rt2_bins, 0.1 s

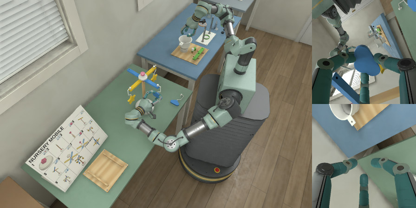R 405 -387 390, 38 -18 -91, -9 97 -23, 32, tips 0 -24 146, 21 12 146, -21 12 146. L 475 127 239, -38 -92 -2, 3 1 -100, 37, tips 0 29 146, 23 -12 146, -23 -11 145. Base. Camera 229 988 1298, 17 -59 -79, -96 -28 0

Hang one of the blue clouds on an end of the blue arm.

0 128 128 128 128 128 128 197 128 128 128 128 128 128 128 128 128 128 128 128 128 128 128 215 128 128 128 128 128 128 128 128 128 128 128 128
